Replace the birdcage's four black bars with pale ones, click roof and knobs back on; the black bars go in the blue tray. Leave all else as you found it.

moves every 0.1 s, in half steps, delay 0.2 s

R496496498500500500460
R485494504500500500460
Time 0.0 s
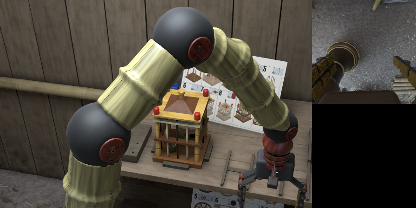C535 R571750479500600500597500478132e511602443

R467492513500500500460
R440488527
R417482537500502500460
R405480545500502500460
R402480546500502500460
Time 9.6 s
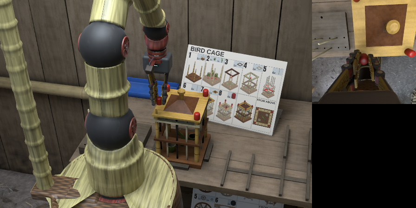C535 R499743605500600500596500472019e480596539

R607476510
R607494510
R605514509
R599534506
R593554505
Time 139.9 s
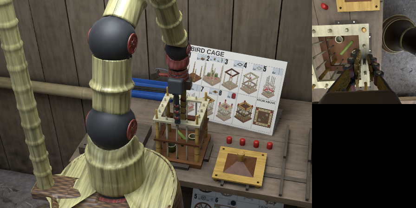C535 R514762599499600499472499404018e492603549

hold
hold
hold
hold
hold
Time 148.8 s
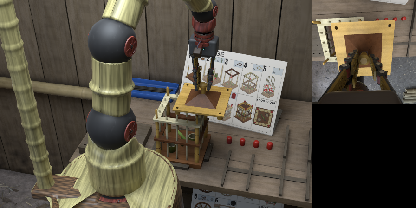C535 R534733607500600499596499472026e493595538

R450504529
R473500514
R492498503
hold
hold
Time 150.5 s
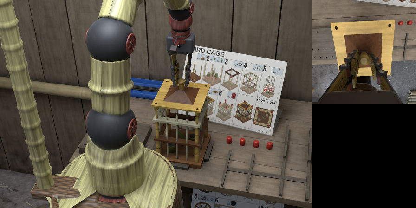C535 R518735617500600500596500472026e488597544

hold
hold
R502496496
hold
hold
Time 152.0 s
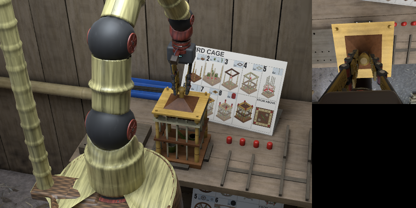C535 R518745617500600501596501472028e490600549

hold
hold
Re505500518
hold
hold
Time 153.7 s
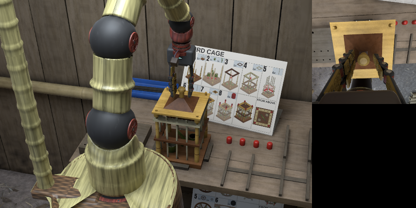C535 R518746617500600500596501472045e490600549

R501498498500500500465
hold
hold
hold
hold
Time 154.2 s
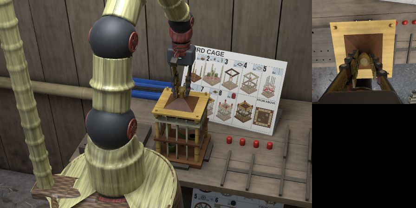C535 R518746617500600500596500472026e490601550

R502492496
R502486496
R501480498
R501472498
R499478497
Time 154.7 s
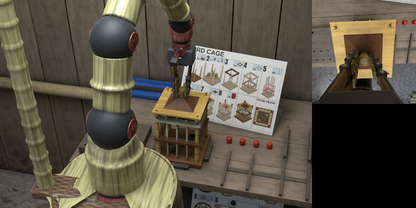C535 R518746617499600500596501472026e490600549

R499490497
hold
hold
R501496498
R501484498
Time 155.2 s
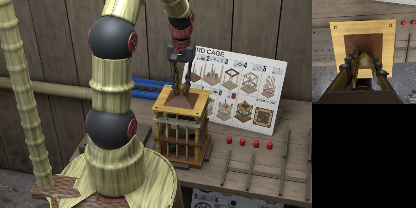C535 R518743617500600500596500472026e490599548

R501464498
R499438497
R499418497
R503412495
R508426493500500500500
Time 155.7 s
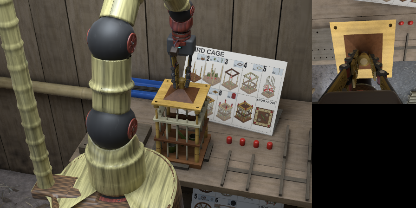C535 R518734617500600500596500472026e488596544

R526446484
R555458469
R577474455500500500500
R589494445
R589510441501500498500
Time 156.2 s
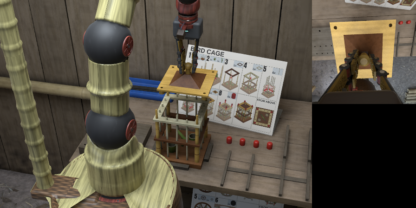C535 R526718612500600501596501472026e486590534

R588522443
R584534447
R577546451
R570560456
R562570459501500498500
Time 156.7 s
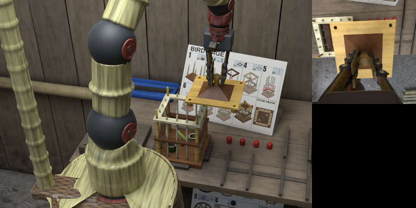C535 R549724598499600502596501472026e495592531

R552582466
R541588471502500496500
R529596476
R522598482
R518600486e559556542
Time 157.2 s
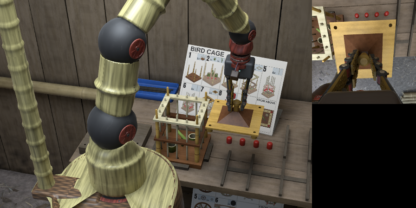C535 R565746588500600502596501472026e510600536

R514602489e558560541
R509604491503500499500e554568540
R504604493e550572535
R503600495e546572538
R499596497502500496500
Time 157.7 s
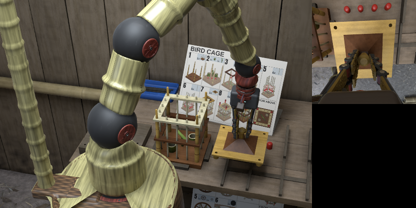C535 R570774586500600503596501472026e525615545

R496582498
R495562497
R496536498501500498520
R496514498
hold
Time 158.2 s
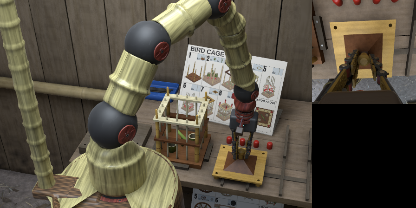C535 R570796585501600503596500472026e534632552

R497498501
hold
R498498499
hold
hold
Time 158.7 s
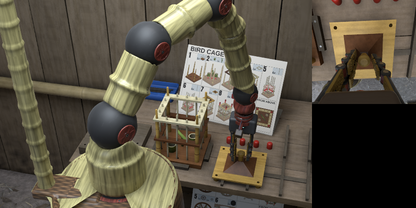C535 R570798585501600503596500472041e535634553

hold
hold
hold
R496496500
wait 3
R498474499
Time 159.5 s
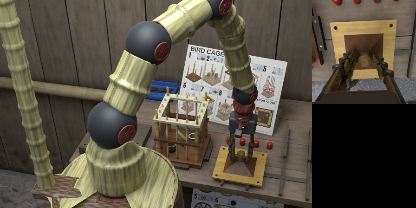C535 R570798585501600503596500472046e535634553

R496450498500500500472
R494430499
R485420499
R470410507
R452406512499500502500
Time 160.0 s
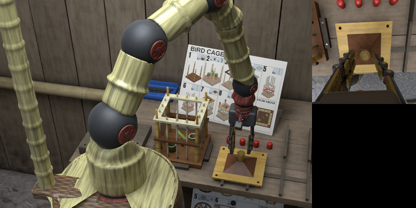C535 R569787585502600504596499472044e531627551

R440406513
R438410514497500501500
R433414514496500503500
R429416517
R421422520
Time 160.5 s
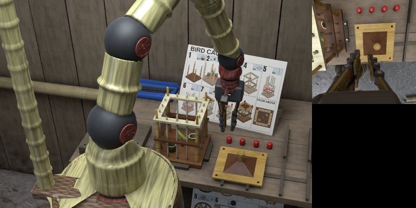C535 R556763589502600503596499472018e515609544

R414434520
R405458522497500501500
R397480523
R396504525498500504500
R402520523498500504500
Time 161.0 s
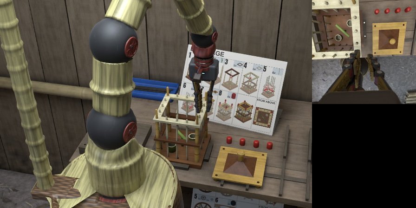C535 R533747595502600501596499472018e497597539

R424526519
R447524512
R472514502
hold
hold
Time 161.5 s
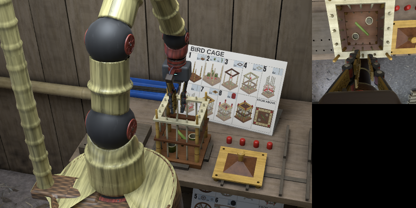C535 R513753601501600500596499472018e489598544

hold
hold
R500498500
R500498500
R502498501
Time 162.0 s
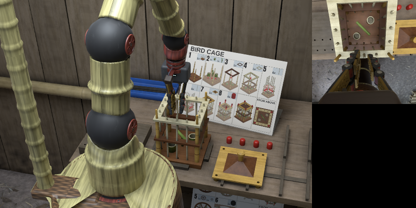C535 R513753600500600500596500472018e489598544

hold
hold
hold
R501508498497500501500
R503518499496500503500
R503524499
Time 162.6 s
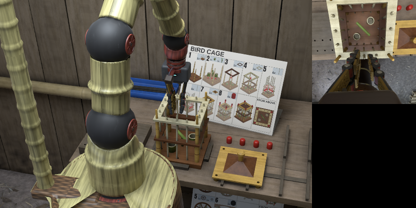C535 R513753601500600500596500472018e489598544

R503522499499500502500
R500512496
hold
hold
R499496497500500500482
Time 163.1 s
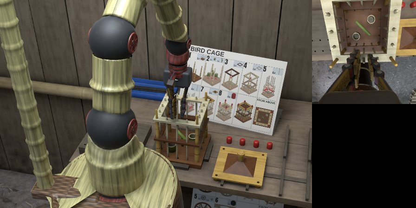C535 R514759601498600498596501472018e491602549

hold
hold
hold
hold
hold
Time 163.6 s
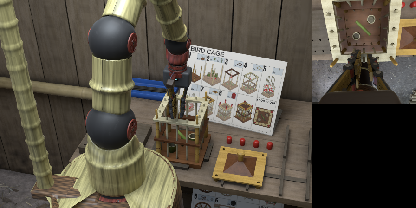C535 R513759601498600498596501472011e491602549

hold
hold
hold
R499494497
R499490497503500499500
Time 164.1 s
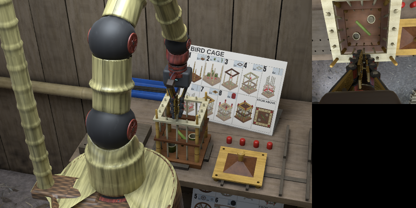C535 R513759601498600498596501472005e491602549

R499492497504500497500
R498494495504500497500
R499496497
hold
hold
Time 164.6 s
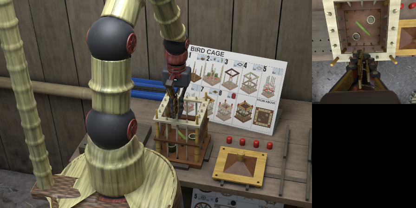C535 R513757601500600500596500472005e490601547

R501506498
R501512498
R499516497
R499514497500500500512
R499508497
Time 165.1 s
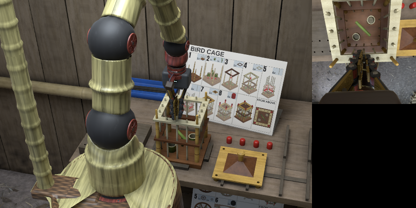C535 R513760601500600500596500472005e491602549

R501502498
hold
hold
hold
R499498497
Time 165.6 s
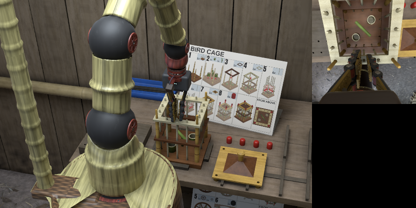C535 R513762601500600500596500472016e492603550

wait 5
R500496496
hold
R500496496
hold
hold
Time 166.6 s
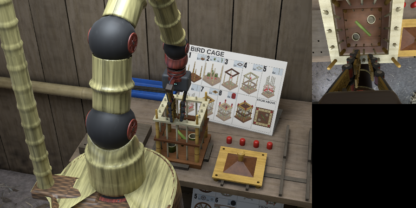C535 R513762600500600500596500472018e491603550

R501480498500500500528
R504460497
R521438493
R542432487
R570442481500500500500
R592462476
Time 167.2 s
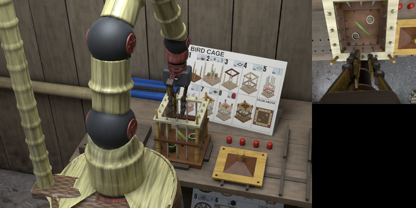C535 R515755600500600500596500472018e490599545

R604484475
R604504475
R595530473
R587550476
R573570478
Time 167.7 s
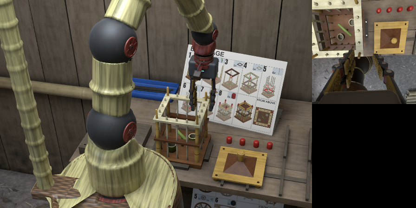C535 R538747594499600500596501472046e499598539

R562580482
R555588482
R554588484
R551590483
R548586483
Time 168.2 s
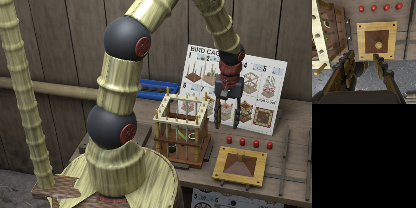C535 R558765589499600500596501472046e516610546

R537568487
R527548491
R512524495
hold
hold
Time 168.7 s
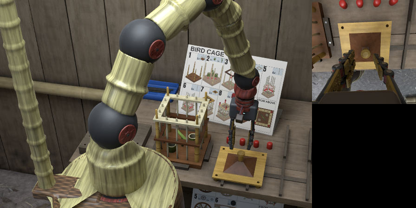C535 R570786586499600500596501472046e530626551

hold
hold
hold
R497498501
hold
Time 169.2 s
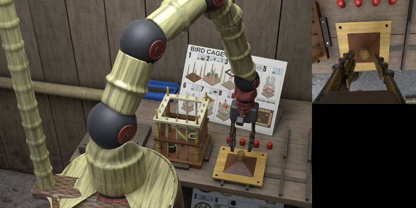C535 R570787586500600500596500472046e531627551

hold
hold
R499508497
R499520497
R499530497
R501532498
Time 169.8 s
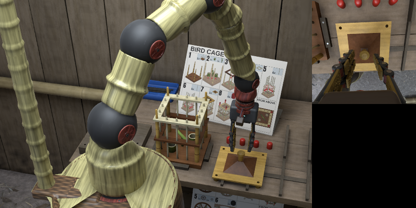C535 R570788586500600500596500472046e531627551

R497530496
R498524499
R496512498
hold
hold
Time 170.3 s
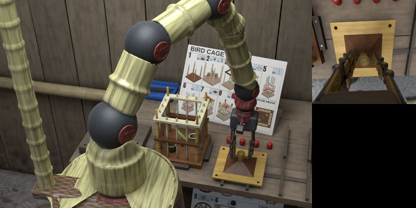C535 R571796586500600500596500472046e534634554

R498496499500500500460
R498496499500500500460
R498496499500500500460
hold
R498496499500500500460
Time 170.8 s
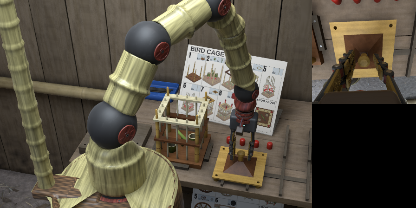C535 R570797586500600500596500472046e534634554

R498496499500500500463
hold
hold
hold
hold
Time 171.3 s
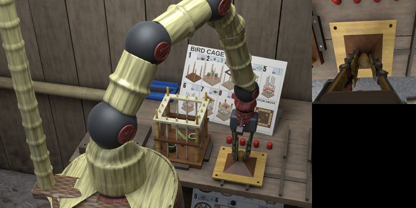C535 R570797586500600499596500472026e534634554

R496494498
R496476498
R498452499
R498420499
R496400498
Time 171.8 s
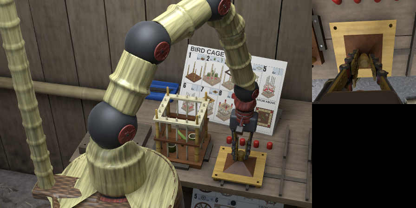C535 R570796586500600499596500472025e534633554

R495388502
R491388505500500500500
R488390505
R486390506
R482390509
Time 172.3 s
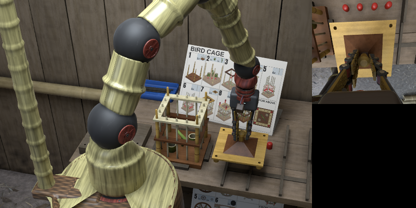C535 R569771586500600500596500472025e524616546

R478390514
R467394517
R457402524
R439422533
R423444543
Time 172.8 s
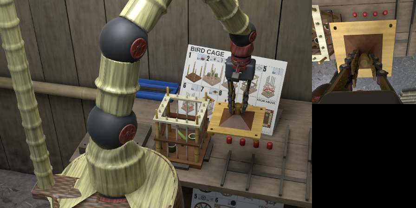C535 R564743589501600500596500472025e510600536

R412472548
R407492553
R405502554
R406506552
R407508550
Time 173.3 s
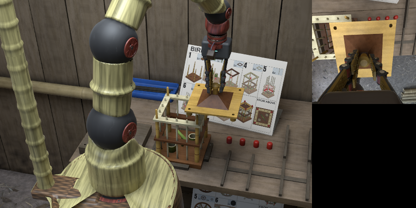C535 R544731601501600500596499472025e497595536

R410508547
R427506540
R448506528
R475502515
Re503498512
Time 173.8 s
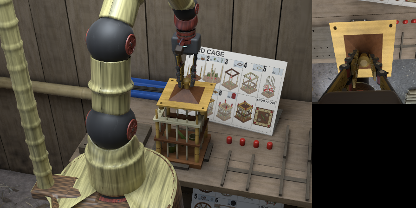C535 R521734615501600499596499472025e488596542

hold
R502496496
hold
R501500498
R501504498499500502500
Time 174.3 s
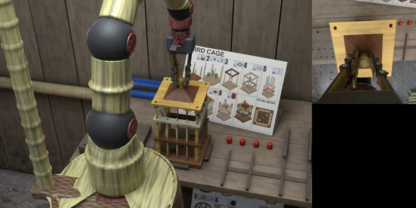C535 R518735617500600500596500472025e488596544

R501510498
R501512498
R501514498
R501512498
R499506497
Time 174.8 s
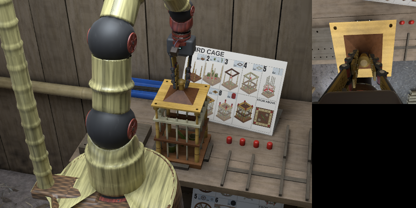C535 R518737617499600499596501472025e489597545

R499500497
hold
hold
hold
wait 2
R502496496
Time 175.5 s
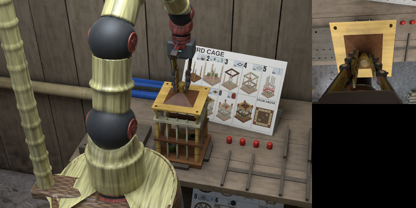C535 R518740617499600500596501472025e489598547

hold
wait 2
R499506497
R499518497
R499526497
R501526498
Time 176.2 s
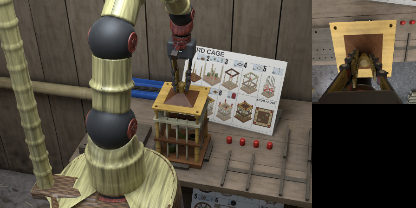C535 R518740617499600500596501472025e489598547

R501524498
R499522497500500500520
hold
R500500496
hold
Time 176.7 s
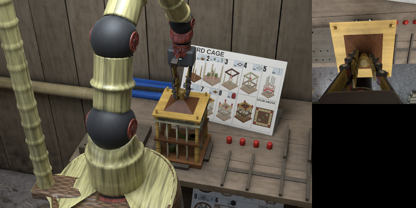C535 R518748617499600499596501472026e491601551

hold
hold
hold
hold
hold
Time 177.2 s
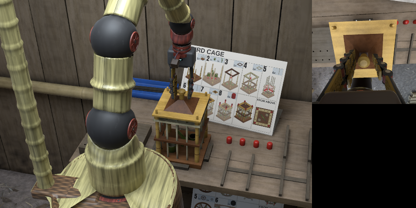C535 R518748617499600499596501472046e491602551

hold
R500476500
R501456498500500500490
R503444499
R510446498
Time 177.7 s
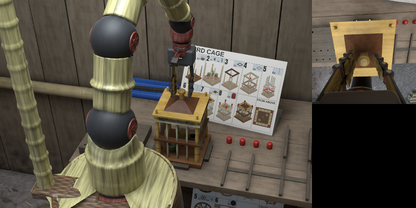C535 R518745617499600499596501472046e491601550

R538454505
R568472511500500500500
R588498516
R597522516
R593542514
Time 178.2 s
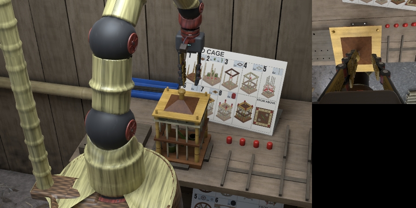C535 R528735619499600500596501472036e492598546

R585554513
R573566509
R565576507502500496500
R551586505
R538594505
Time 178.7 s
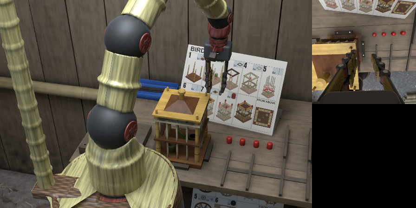C535 R551749623498600499596501472036e507609555

R525598503
R519600503
R517602502
R515602501
R513600502
